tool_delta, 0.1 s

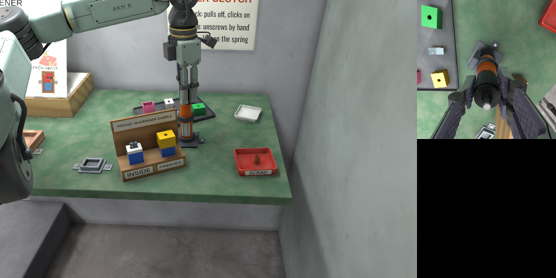R -56 379 742, 0 100 0, 46 0 -89, 29. Base. Camera 1290, 1 58 82, 100 -1 0

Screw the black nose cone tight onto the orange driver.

R500501500500500499515 B500500500
